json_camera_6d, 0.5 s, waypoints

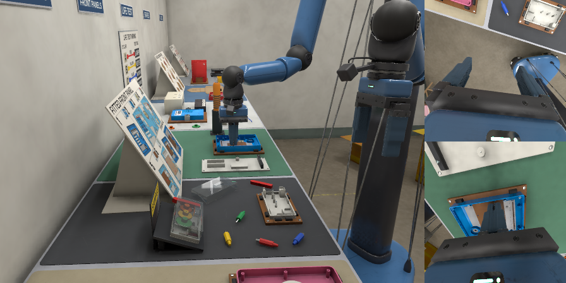R 74 -2 1188, 3 95 32, -100 4 -2, 3. L 314 3 654, -5 97 23, -12 -24 96, 94. Base. Camera 1227, -2 -95 -32
{"right": {"position": [0.074, -0.002, 1.188], "rotation": [0.029, 0.324, -0.946, -0.999, 0.036, -0.018], "gripper": 0.003}, "left": {"position": [0.314, 0.003, 0.654], "rotation": [-0.991, -0.025, -0.128, -0.118, -0.240, 0.964], "gripper": 0.094}, "base": [0.000, 0.000, 0.000]}

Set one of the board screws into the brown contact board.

{"right": {"position": [0.075, 0.003, 1.189], "rotation": [0.028, 0.317, -0.948, -0.999, 0.035, -0.018], "gripper": 0.000}, "left": {"position": [0.314, 0.002, 0.653], "rotation": [-0.991, -0.025, -0.128, -0.118, -0.240, 0.964], "gripper": 0.094}, "base": [0.000, -0.001, 0.000]}
